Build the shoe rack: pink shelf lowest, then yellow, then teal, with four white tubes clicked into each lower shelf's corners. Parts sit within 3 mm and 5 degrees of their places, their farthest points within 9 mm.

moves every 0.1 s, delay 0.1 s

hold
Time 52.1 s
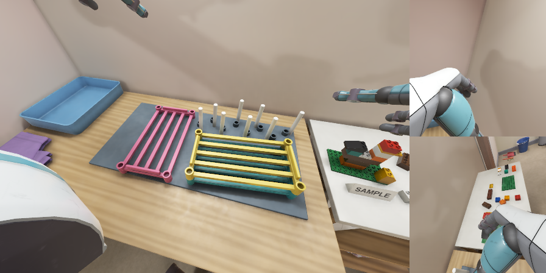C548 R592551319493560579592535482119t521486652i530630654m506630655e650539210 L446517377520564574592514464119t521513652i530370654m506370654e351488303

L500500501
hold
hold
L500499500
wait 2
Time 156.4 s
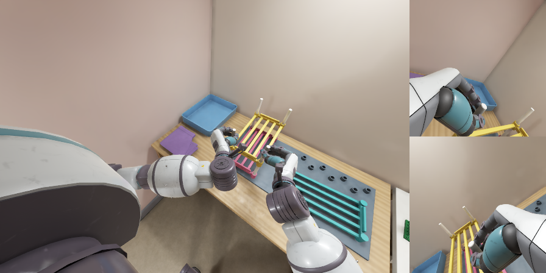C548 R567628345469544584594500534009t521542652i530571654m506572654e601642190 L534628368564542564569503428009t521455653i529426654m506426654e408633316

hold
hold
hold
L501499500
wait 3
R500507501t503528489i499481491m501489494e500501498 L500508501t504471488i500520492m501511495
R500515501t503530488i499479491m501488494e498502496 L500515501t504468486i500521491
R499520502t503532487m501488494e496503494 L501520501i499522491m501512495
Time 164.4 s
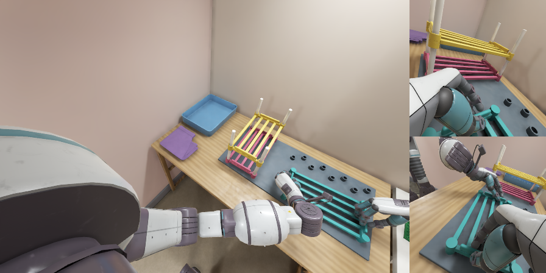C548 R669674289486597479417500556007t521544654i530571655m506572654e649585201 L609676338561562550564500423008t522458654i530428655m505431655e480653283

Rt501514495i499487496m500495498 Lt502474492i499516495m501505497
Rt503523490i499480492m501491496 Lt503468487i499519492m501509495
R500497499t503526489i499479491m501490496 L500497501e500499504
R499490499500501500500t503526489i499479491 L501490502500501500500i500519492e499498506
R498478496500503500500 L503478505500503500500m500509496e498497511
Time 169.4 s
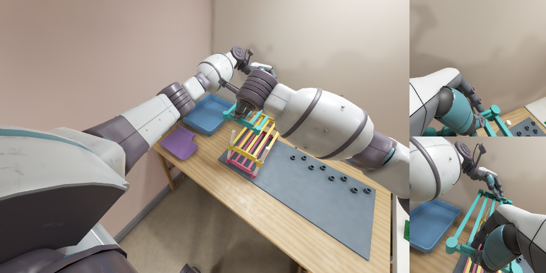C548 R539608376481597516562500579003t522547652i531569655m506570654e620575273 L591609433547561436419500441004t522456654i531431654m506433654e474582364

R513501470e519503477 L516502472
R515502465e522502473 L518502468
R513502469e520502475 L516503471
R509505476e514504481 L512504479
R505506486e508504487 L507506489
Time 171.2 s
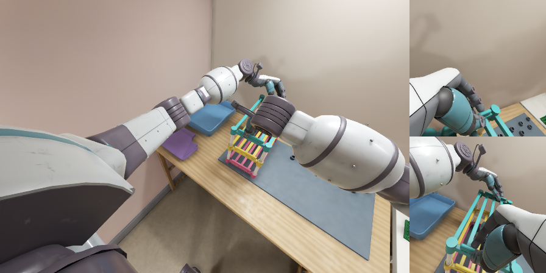C548 R548615361481597516562499579004t522545653i530570655m506570654e631580259 L599618417546561436419500441006t522457654i530430655m506432655e469594361

R500501500 L500500500
R500500500t500500499i500501500m500502500 Lt500500499i501500500m501499500
R500499500i500501500 L500499500t500500499i500499500m500499500
R501494500t500496500i500505500m500506501 L499493501t499504499i500495499m500494499
R502485499t500491500i500511499m500511500 L498485503t499507499i499490499m500490499
R498475496t500490500i499511499m500510500e503485504 L494474500t499509500i499488500m500488500
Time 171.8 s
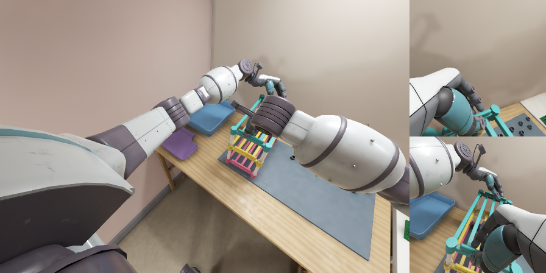C548 R548614360481597516562499579012t522542652i531574655m506575654e631579259 L599616417546561436419500441014t522461653i531426654m506427654e469593361

R491467490t500493501i499506500m500505501e501481509 L489467493t499505500i499493501
R481465483t500498501i500501501m500500501e497483513 L481465483t500501500i500499500m500498500
R472469476t500497500i500502500m500502500e492488516 L474469474t500502500i500499500m500497500
R470477476t500494500i500506500m500506500 L473477473t500505500i500495500m500494500
R475484481t500491500i500509500m500509500 L478484478t500509500i500491500m500491500e466501500
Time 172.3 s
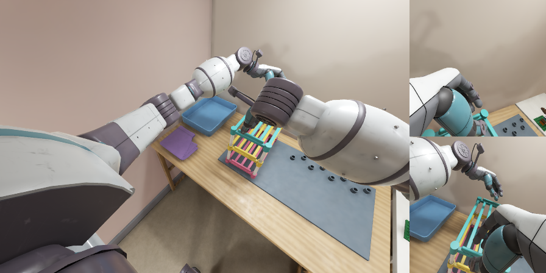C548 R542600354480597517562499579028t522534653i530582655m506582655e630573263 L592602411546562437419500441029t522467653i530418654m506418654e457592363

R485492488t500491500i500509500m500509500 L487492486t500509500i500491500m500491500
hold
hold
hold
hold
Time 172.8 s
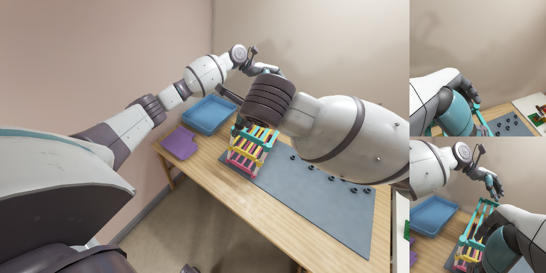C548 R534596349481597516562499579050t521523653i530593655m506593654e627572267 L586598405546562436419500441050t521477653i530407654m506407654e447592362

hold
hold
R499500500
hold
hold
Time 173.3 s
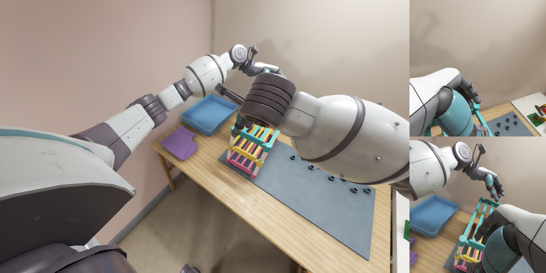C548 R534596349481597516562499579050t521523653i530593655m506594654e627572267 L586598405546561436419500442050t521477653i530407654m506406654e448592363

hold
hold
hold
hold
hold
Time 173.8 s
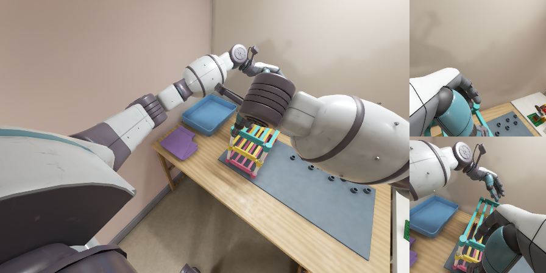C548 R534596349481597516562499579050t521523653i530593655m506594654e627572267 L586598405546561436419500442050t521477653i530407654m506406654e448592363

hold
hold
hold
hold
hold
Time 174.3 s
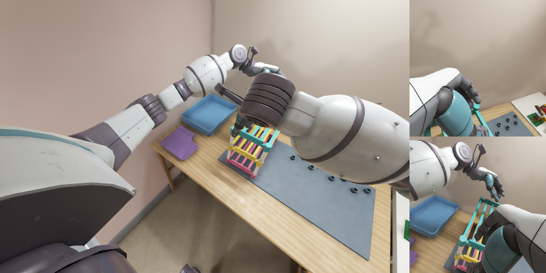C548 R534596349481597516562499579050t521523653i530593655m506594654e627572267 L586598405546561436419500442050t521477653i530407654m506406654e448592362

done
